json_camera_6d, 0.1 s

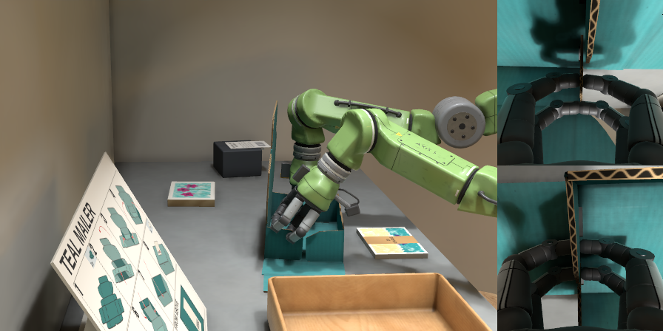R 118 126 1541, -5 96 26, -8 26 -96, 0, tips 19 -8 129, 18 6 129, -18 7 127, -18 -8 128. L 58 129 1317, -60 76 25, -8 26 -96, 0, tips 18 8 130, 18 -6 131, -18 -6 128, -18 5 129. Base. Camera 517, 2 -97 -26
{"right": {"position": [0.118, 0.126, 1.541], "rotation": [0.996, 0.065, -0.064, -0.079, 0.257, -0.963], "gripper": 0.000, "thumb": [0.019, -0.008, 0.129], "index": [0.018, 0.006, 0.129], "middle": [-0.018, 0.007, 0.127], "ring": [-0.018, -0.008, 0.128]}, "left": {"position": [0.058, 0.129, 1.317], "rotation": [0.798, 0.595, 0.097, -0.077, 0.260, -0.963], "gripper": 0.000, "thumb": [0.018, 0.008, 0.130], "index": [0.018, -0.006, 0.131], "middle": [-0.018, -0.006, 0.128], "ring": [-0.018, 0.005, 0.129]}, "base": [0.000, 0.000, 0.000]}

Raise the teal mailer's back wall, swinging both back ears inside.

{"right": {"position": [0.122, 0.143, 1.544], "rotation": [0.993, 0.105, -0.053, -0.079, 0.255, -0.964], "gripper": 0.000, "thumb": [0.019, 0.002, 0.122], "index": [0.018, -0.011, 0.118], "middle": [-0.018, -0.011, 0.117], "ring": [-0.018, 0.011, 0.117]}, "left": {"position": [0.056, 0.140, 1.320], "rotation": [0.812, 0.578, 0.084, -0.081, 0.253, -0.964], "gripper": 0.000, "thumb": [0.018, -0.007, 0.120], "index": [0.018, 0.018, 0.111], "middle": [-0.018, 0.016, 0.113], "ring": [-0.018, -0.018, 0.113]}, "base": [0.000, 0.000, 0.000]}
